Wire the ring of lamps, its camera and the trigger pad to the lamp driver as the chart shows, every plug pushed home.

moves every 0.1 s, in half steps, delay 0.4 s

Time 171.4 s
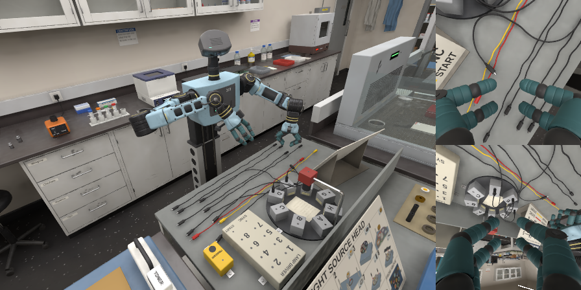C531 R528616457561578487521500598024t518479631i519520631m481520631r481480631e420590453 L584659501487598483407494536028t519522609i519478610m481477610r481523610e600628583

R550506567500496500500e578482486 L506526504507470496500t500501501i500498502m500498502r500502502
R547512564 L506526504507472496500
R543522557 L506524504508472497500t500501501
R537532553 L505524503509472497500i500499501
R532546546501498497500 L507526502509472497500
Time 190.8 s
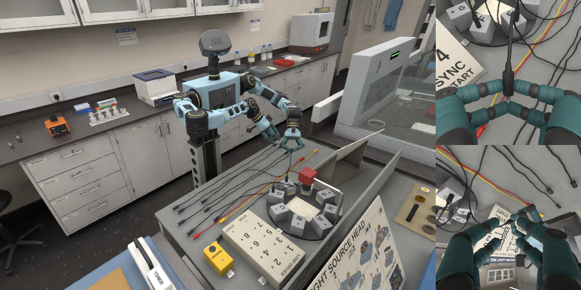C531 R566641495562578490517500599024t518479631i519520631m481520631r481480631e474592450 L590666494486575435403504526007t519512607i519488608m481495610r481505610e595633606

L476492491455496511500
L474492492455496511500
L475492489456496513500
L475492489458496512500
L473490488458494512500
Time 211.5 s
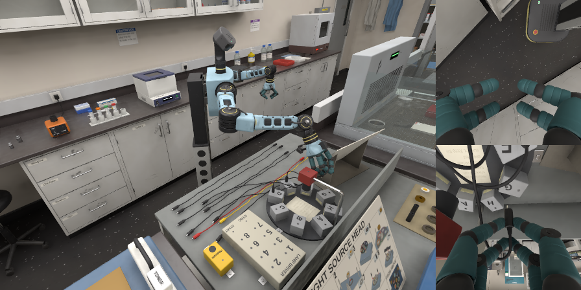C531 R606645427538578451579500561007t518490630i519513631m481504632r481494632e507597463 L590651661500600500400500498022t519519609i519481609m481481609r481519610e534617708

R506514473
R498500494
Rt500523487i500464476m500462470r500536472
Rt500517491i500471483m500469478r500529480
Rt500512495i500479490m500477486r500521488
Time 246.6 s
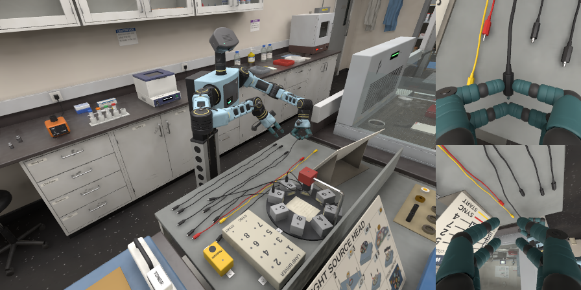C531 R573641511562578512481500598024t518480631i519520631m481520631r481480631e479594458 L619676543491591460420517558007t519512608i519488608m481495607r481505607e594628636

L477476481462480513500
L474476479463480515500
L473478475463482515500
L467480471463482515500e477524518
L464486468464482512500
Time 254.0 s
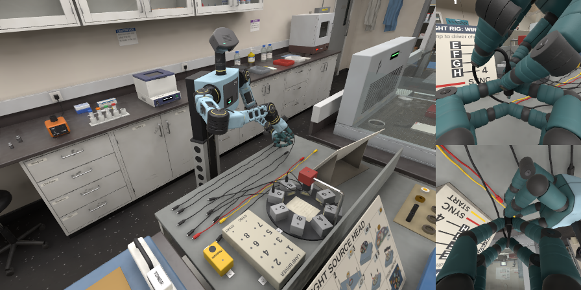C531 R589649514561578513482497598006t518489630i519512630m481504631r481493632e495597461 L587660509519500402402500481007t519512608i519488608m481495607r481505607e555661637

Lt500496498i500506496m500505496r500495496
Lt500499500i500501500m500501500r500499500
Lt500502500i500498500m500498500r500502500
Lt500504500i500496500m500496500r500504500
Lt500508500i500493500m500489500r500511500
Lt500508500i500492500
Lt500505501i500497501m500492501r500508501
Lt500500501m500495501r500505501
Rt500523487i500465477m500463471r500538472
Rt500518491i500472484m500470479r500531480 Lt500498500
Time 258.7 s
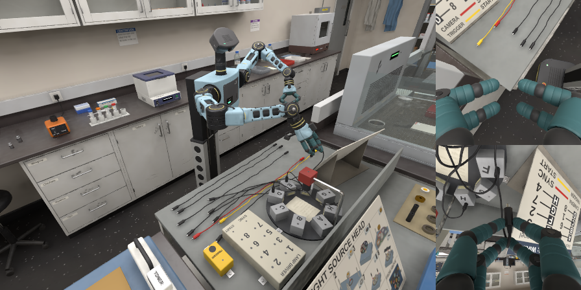C531 R603635452556579474543500590006t518490629i519512630m481503631r481493632e495591461 L612639594497584445405514526022t519519609i519481609m481481609r481519609e569565680

R519552451497510499500 L499528503540514493500e536476437
R518552454498510501500 L492550484540514493500e553490425
R518552454497510499500 L485570467542514492500e569504409
R515544463 L484566465532512494500e562514420
R507526478499504498500 L488540477518506496500e536512452
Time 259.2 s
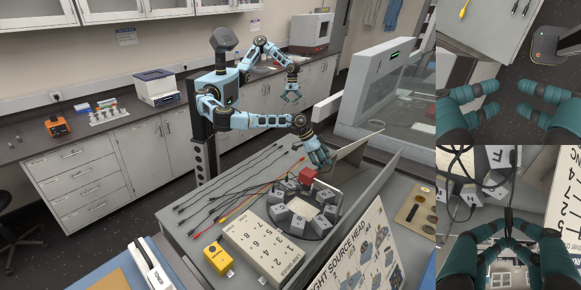C531 R608644439553578468552500586006t518490629i519512630m481503631r481493632e501595463 L615639602497597475409507540022t519519609i519481609m481481609r481519609e571554670

hold
Rt501519490i500469481m500467476r500533477
Rt501514494i500477488m500475484r500526484
Rt500510496i500482492m500479488r500521489
hold
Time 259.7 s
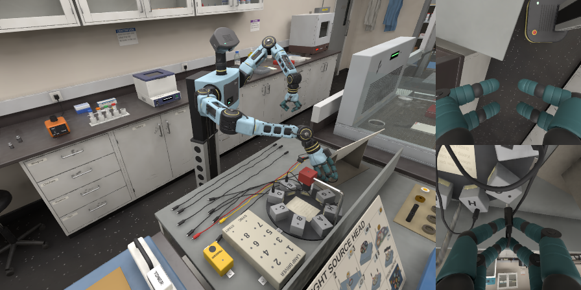C531 R612654430552578465557500583006t518490629i519512630m481503631r481493632e508599466 L614651596499600501413499549022t519519609i519481609m481481609r481519609e583554654

hold
L498500501
hold
hold
R510508503499500498500
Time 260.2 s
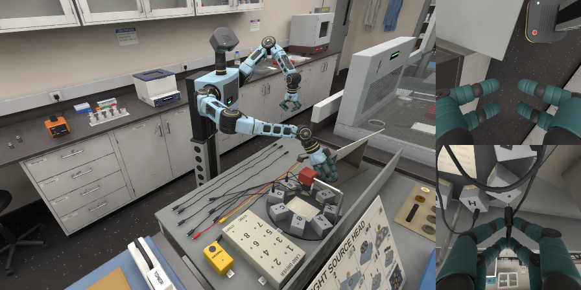C531 R612653431552578464557500582007t518489630i519513631m481504632r481492632e508600466 L613651597499600500413499549022t519519609i519481609m481481609r481519609e583554654

R524522502499500496500
R534534506498500494500
R536536507498500494500t500514494i500478489m500475485r500525485
R525524506498500494500t500516492i500474486m500472481r500529482
Rt500519490i500470482m500468477r500532478
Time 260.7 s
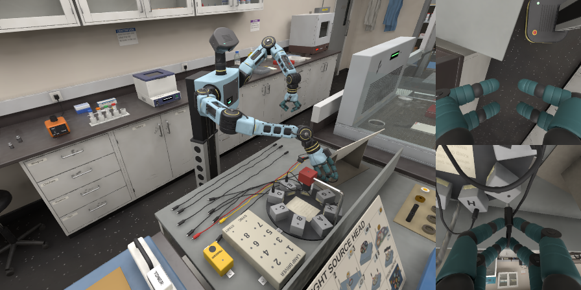C531 R613655431553577464557499582007t518489630i519513631m481504632r481492632e510601467 L613651597500600500413500549022t519519609i519481609m481481609r481519609e583554654

Rr500533478
Rt500513494i500478489m500476485r500525485
R496500501t500510496i500482492m500479488r500521489
hold
Rr500522488
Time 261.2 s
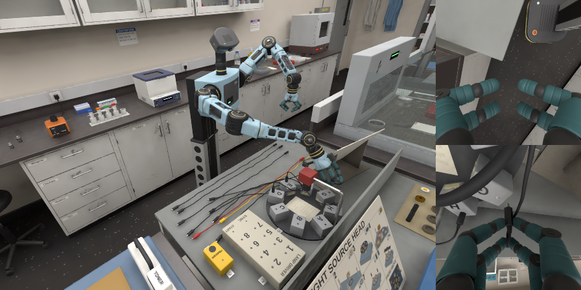C531 R619660431555575464557498582007t518490630i519513631m481504632r481493632e515604470 L614651597499600500413499549022t519519609i519481609m481481609r481519609e583554654

hold
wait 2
R484500484502500499500
R471500465501500497500
R463500453501500497500
R463498453501500497500
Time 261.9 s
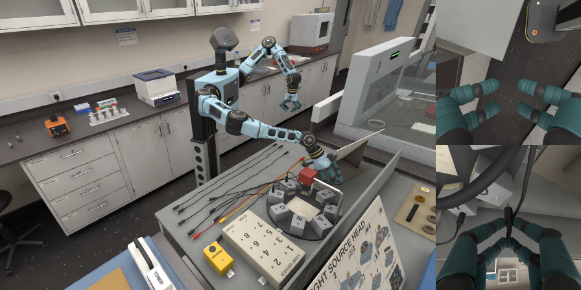C531 R619660431555575464557498582007t518489630i519513631m481504632r481492632e515604470 L613651597499600500413499549022t519519609i519481609m481481609r481519609e583554654

R475498468
R487498486
hold
hold
hold
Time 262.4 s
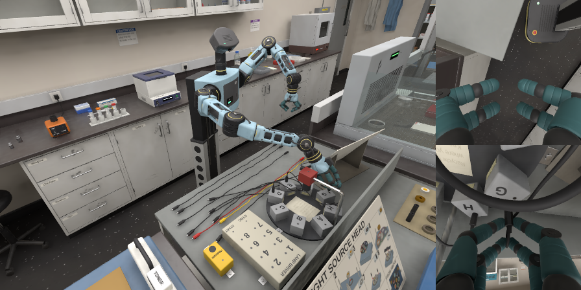C531 R614660424556575464557497582007t518489630i519513631m481504632r481492632e511605468 L613651596499600500413499549022t519519609i519481609m481481609r481519609e583554654

R499500509
R501502515
R504504518
R505504521
R505504521
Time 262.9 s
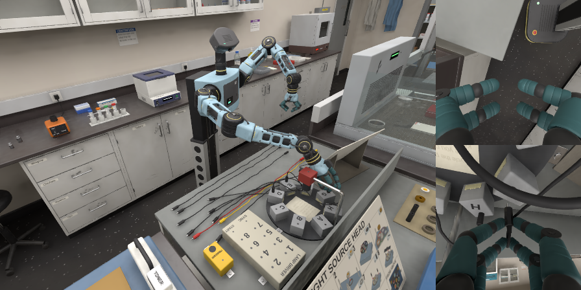C531 R613660422556575465557497582007t518489630i519513631m481504632r481492632e510605468 L613651597499600500413499549022t519519609i519481609m481481609r481519609e583554654

R505504521
R505504520
R505504520e510496505
R504504511
R504504505
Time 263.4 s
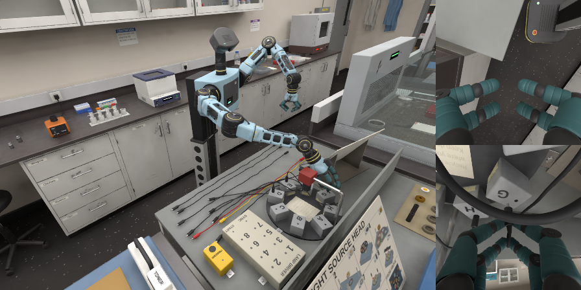C531 R614661426556575464557497582007t518489630i519513631m481504632r481492632e511605468 L613651596499600500413499549022t519519609i519481609m481481609r481519609e583554654

R504504499
R505504496
R505504496
R505504496
R501504497497500499500
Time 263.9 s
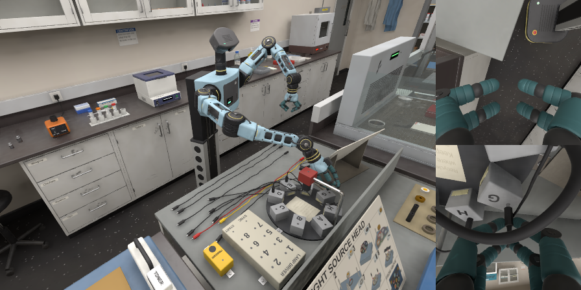C531 R615663429556575464557497582007t518489630i519513631m481504632r481492632e512605468 L613651597499600500413499549022t519519609i519481609m481481609r481519609e583554654

R498506501
R495508504
Rt501512495i500479490m500477486r500524487
R494508502t501515493i500476487m500473483r500527483
R494508502t501518491i500472484m500470479r500531480
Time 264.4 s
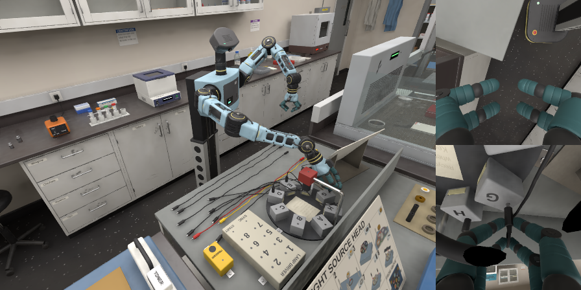C531 R617664427556575464557497582007t518489630i519513631m481504632r481492632e514606470 L613651597499600500413499549022t519519609i519481609m481481609r481519609e583554654

Rt500520489i500469480m500467475r500534476
Rt500522487i500466477m500464471r500537472
Rt500524486i500463474m500462468r500539469
hold
hold
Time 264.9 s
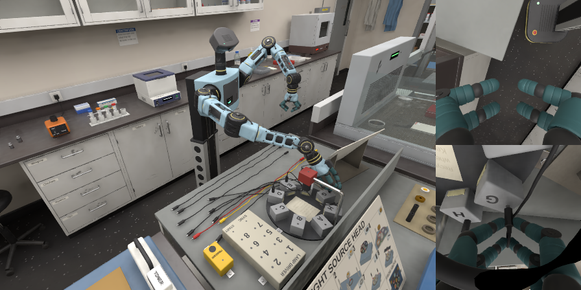C531 R617665428557574464557497582007t518489630i519513630m481504632r481492632e514606470 L613651597499600500413500549022t519519609i519481609m481481609r481519609e583554653

R496510501
R496514499
R496518499
R497520499
R497520499
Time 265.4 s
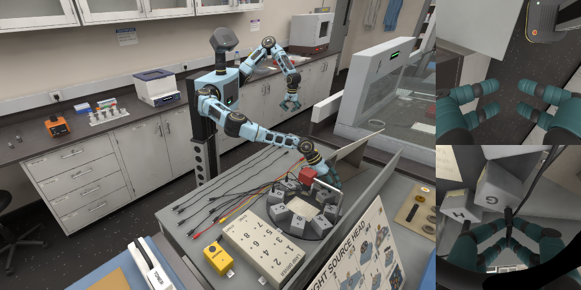C531 R617665428557574464557497582006t518490629i519512630m481503631r481493632e514606470 L613651597499600500413500549022t519519609i519481609m481481609r481519609e583554653

hold
R496508499
R494502502
R494496502
R492492503
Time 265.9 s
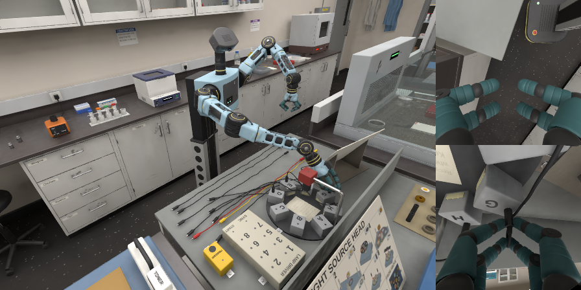C531 R617667428557574464556497582006t517490629i519512630m481503631r481493632e515608471 L613651597499600500413500549022t519519609i519481609m481481609r481519609e583554653

R492490503
hold
R494492502
R495494504
hold
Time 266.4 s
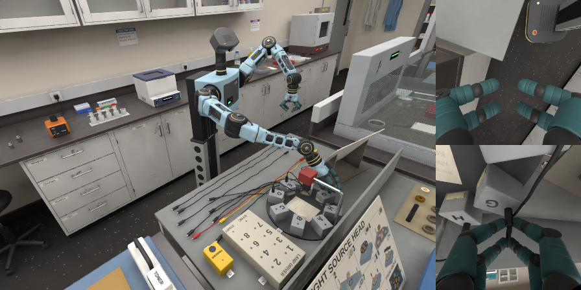C531 R617666428556574464557497582006t518490629i519512630m481503631r481493632e514607470 L614651596499600500413499549022t519519609i519481609m481481609r481519609e583554653

hold
L482466517500506500500e489510537
Rt501516491i500472483m500472479r500529480 L468432530500510500500e470510567
Rt501502498i500491495m500496494r500507494 L460412539499512498500e454504577
Rt500491501i500506500m500514499r500489499 L461410534500512500500
